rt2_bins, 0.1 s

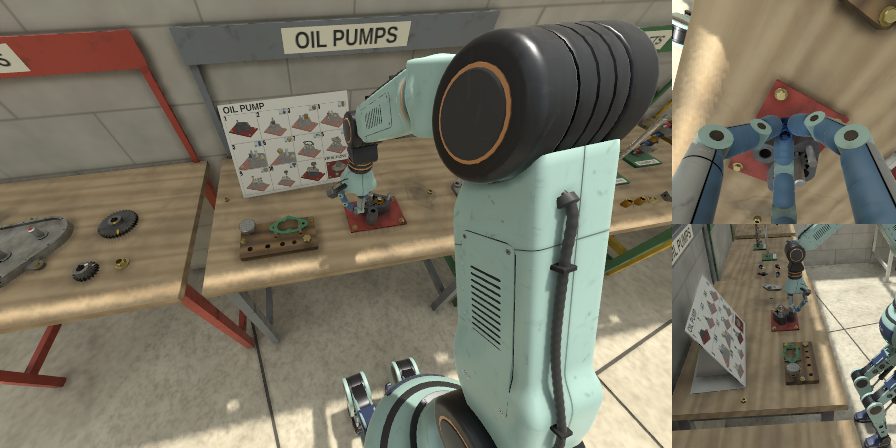R 484 17 106, 1 1 -100, 100 -7 0, 8, tips 0 -11 146, 11 6 146, -11 6 146. Base. Camera 46 191 633, 59 -15 -79, -25 -97 0

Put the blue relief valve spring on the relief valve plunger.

0 129 115 128 128 128 128 255 128 128 128 128 128 128 128 128 128 128 128 128
